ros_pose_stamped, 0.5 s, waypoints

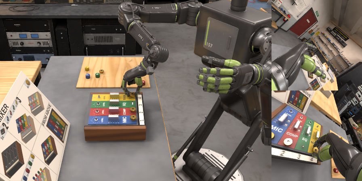R 449 -134 93, 0 2 -100, 71 -70 -1, 17, tips 14 29 124, 24 61 125, 6 62 124, -10 43 56, -22 42 51. L 469 257 419, 63 -77 9, -76 -64 -13, 96, tips 15 12 123, 21 -106 124, 4 -106 125, -13 -107 122, -28 -104 102. Base. Camera 1007 710 782, -47 -69 -55, -83 56 2
right_pose: {position: {x: 0.4486, y: -0.1335, z: 0.0931}, orientation: {x: -0.922, y: -0.387, z: -0.006, w: 0.007}}
right_gripper: {position: 0.0170}
right_thumb: {thumb_x: 0.0143, thumb_y: 0.0294, thumb_z: 0.1244}
right_index: {index_x: 0.0237, index_y: 0.0611, index_z: 0.1246}
right_middle: {middle_x: 0.0064, middle_y: 0.0616, middle_z: 0.1244}
right_ring: {ring_x: -0.0099, ring_y: 0.0428, ring_z: 0.0561}
right_little: {little_x: -0.0219, little_y: 0.0417, little_z: 0.0509}
left_pose: {position: {x: 0.4688, y: 0.2565, z: 0.4191}, orientation: {x: 0.588, y: -0.329, z: 0.687, w: 0.271}}
left_gripper: {position: 0.0960}
left_thumb: {thumb_x: 0.0150, thumb_y: 0.0120, thumb_z: 0.1231}
left_index: {index_x: 0.0211, index_y: -0.1057, index_z: 0.1242}
left_middle: {middle_x: 0.0040, middle_y: -0.1062, middle_z: 0.1253}
left_ring: {ring_x: -0.0126, ring_y: -0.1069, ring_z: 0.1215}
left_little: {little_x: -0.0282, little_y: -0.1044, little_z: 0.1022}
base: {forward: 0.0000, left: 0.0000, turn_left: 0.000}

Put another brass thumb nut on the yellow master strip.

right_pose: {position: {x: 0.4498, y: -0.1348, z: 0.0955}, orientation: {x: -0.993, y: -0.114, z: 0.000, w: 0.001}}
right_gripper: {position: 0.0245}
right_thumb: {thumb_x: 0.0150, thumb_y: 0.0246, thumb_z: 0.1245}
right_index: {index_x: 0.0241, index_y: 0.0662, index_z: 0.1255}
right_middle: {middle_x: 0.0065, middle_y: 0.0663, middle_z: 0.1250}
right_ring: {ring_x: -0.0100, ring_y: 0.0430, ring_z: 0.0561}
right_little: {little_x: -0.0212, little_y: 0.0409, little_z: 0.0516}
left_pose: {position: {x: 0.4693, y: 0.2567, z: 0.4187}, orientation: {x: 0.588, y: -0.329, z: 0.687, w: 0.272}}
base: {forward: 0.0004, left: 0.0006, turn_left: 0.000}
